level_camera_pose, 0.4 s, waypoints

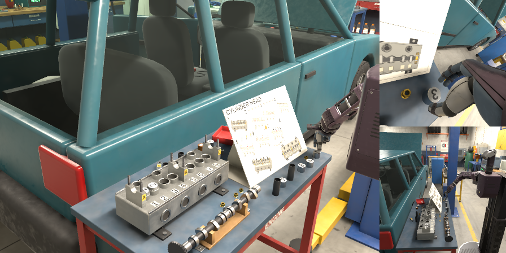R 549 715 1379, 0 100 0, 17 0 99, 42, tips 13 12 105, 20 67 105, 5 67 106, -9 34 55, -18 33 49. Base. Camera 1559, 1 41 91, 100 -2 0
R637679595500600500517500599042t500500500i500500500m500500500r500500500l500500500 B500500500

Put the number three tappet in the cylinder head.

R637683595500600500516500599042t500499500m500501500
